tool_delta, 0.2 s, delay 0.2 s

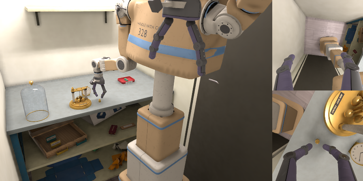R -237 654 1286, 0 100 0, -87 0 49, 28, tips 0 -23 146, 0 22 147. L 96 138 465, 0 100 0, -65 0 76, 126, tips 0 75 146, 0 -74 147. Base. Camera 1507, 2 43 90, 100 -4 0

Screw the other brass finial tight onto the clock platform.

R501499506500500500501t500500500i500500500 L500500500500500500500 B500500500
